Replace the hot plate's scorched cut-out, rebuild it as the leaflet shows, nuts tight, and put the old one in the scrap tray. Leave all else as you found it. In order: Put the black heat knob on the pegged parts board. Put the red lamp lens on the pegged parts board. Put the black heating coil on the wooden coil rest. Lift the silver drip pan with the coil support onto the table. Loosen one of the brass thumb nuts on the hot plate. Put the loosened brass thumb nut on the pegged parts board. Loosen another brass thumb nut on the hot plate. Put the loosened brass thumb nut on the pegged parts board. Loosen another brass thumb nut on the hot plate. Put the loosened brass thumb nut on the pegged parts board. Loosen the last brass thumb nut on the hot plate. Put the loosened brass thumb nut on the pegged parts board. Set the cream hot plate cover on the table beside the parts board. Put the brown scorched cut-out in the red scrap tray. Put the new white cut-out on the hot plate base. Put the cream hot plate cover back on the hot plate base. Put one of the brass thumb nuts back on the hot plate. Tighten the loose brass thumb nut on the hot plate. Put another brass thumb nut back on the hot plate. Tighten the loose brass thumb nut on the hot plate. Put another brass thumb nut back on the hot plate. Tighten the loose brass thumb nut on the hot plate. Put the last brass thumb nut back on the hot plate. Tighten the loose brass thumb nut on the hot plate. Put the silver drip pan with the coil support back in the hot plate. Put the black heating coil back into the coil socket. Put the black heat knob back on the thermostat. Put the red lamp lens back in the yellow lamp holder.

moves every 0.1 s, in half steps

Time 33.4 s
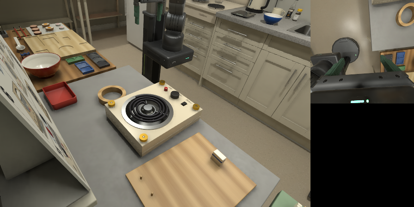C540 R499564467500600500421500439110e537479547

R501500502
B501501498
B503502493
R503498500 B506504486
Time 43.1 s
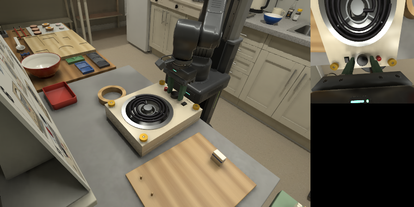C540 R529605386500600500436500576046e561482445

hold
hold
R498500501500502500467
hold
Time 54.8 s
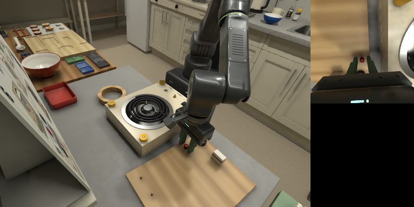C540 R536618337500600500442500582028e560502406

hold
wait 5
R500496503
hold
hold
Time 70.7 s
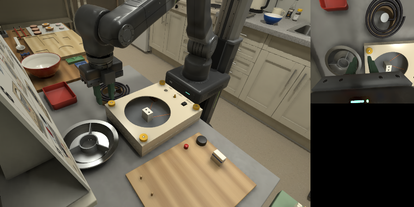C540 R470595363500600499581501559031e532498422

R515532541502568499500
R509526523500538500500
hold
R502498503500502500500
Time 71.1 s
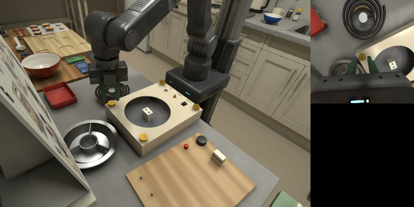C540 R472600369500600500596500530031e532497424

R501498502
hold
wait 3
R501516502
R501532502
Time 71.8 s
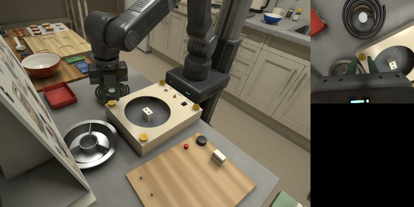C540 R472601369500600500596500529031e532497424

R501528502
R501510502
R501502502
hold
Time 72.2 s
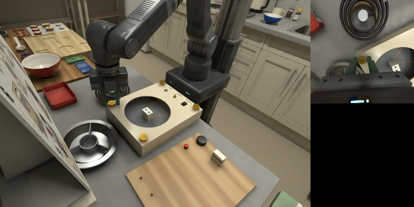C540 R472605369500600500596500529031e531498422

R501498502500500500469
hold
hold
hold
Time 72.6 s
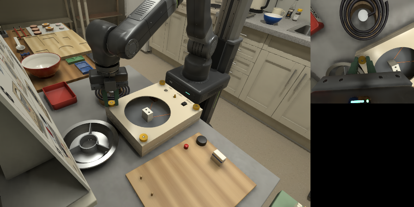C540 R472605369500600500596500529022e531498422

hold
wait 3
R501500502500452500500
R501500502500404500500
R501500502500386500500
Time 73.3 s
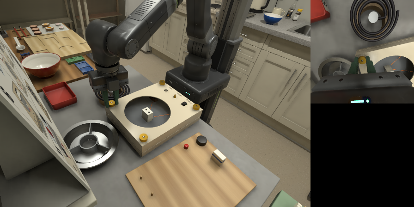C540 R472605369500600500580500560022e531499422

R501500502500386500500
R501500502500386500500
R501500502500386500500
R501500502500384500500
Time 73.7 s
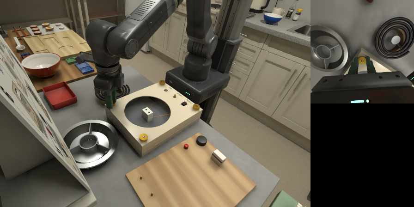C540 R472605369500600500508500600022e531499422

R501500502500384500500
R501500502500384500500
R501500502500386500500
R501500502500386500500
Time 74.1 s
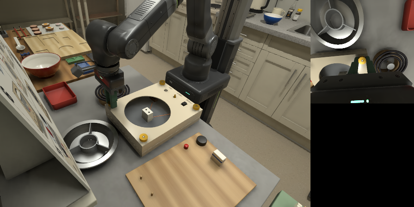C540 R472605369500600500429500571022e531499422

R501500502500384500500
R501500502500384500500
R501500502500386500500
R501500502500386500500
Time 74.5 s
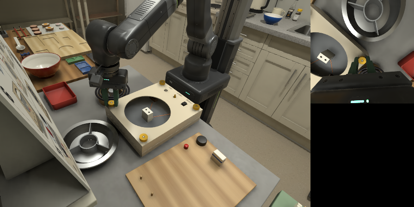C540 R472605369500600500400500493022e531499422

R501500502500384500500
R501500502500384500500
R501500502500386500500
R501500502500386500500
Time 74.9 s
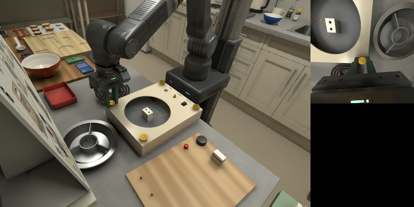C540 R472605369500600500440500420022e531498422

R501500502500384500500
R501500502500384500500
R501500502500386500500
R501500502500386500500
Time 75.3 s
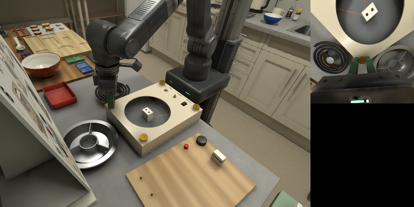C540 R472605369500600500521500402022e531498422

R501500502500392500515
R501500502500432500509
R501500502500476500500
R501500502500496500500
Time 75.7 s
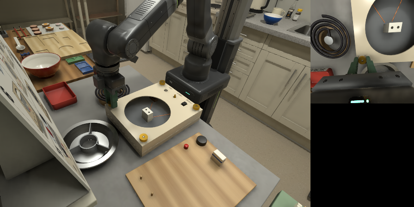C540 R472605369500600500567500426031e531498422

hold
hold
R500498503500508500500
R500498503500548500500
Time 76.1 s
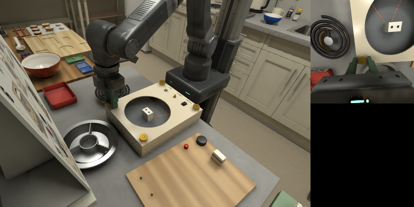C540 R472605369500600500562500422031e531499422

R501500502500592500500
R501498502500612500500
R501498502500614500500
R501498502500614500500
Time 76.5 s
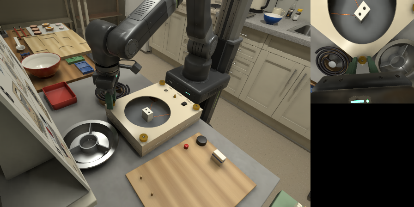C540 R472605369500600500486500401031e531499422

R501500502500614500500
R501498502500614500500
R501498502500616500500
R501498502500616500500
